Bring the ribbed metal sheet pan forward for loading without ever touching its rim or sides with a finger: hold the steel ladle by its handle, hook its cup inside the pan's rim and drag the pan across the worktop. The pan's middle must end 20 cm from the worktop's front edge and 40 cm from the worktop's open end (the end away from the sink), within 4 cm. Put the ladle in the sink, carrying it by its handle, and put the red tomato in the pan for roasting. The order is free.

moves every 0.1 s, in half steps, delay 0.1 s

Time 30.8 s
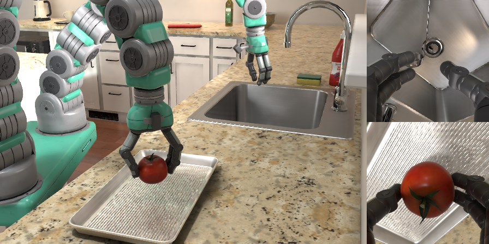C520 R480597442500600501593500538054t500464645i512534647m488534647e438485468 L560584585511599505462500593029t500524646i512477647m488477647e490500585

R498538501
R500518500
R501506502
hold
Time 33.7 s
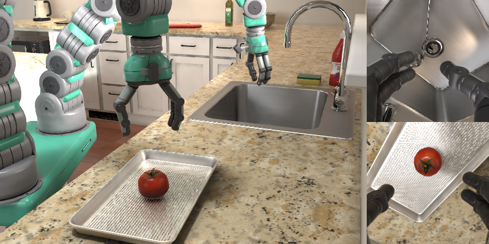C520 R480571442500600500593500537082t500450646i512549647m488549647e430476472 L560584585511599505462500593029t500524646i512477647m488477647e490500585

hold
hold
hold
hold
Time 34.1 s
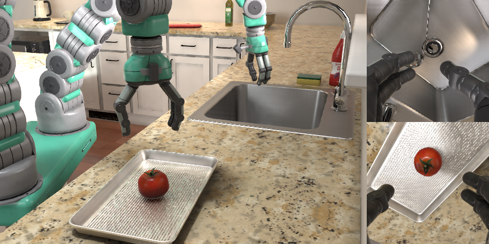C520 R480571442500600500593500537082t500450646i512549647m488549647e430476472 L560584585511599505462500593029t500524646i512477647m488477647e490500585

hold
hold
hold
hold
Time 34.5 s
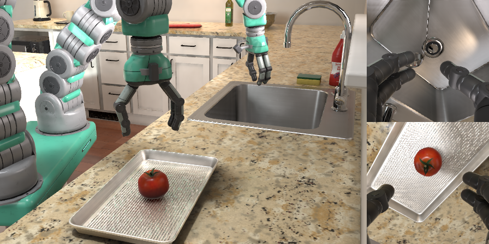C520 R480571442500600500593500537082t500450646i512549647m488549647e430476472 L560584585511599505462500593029t500524646i512477647m488477647e490500585

done
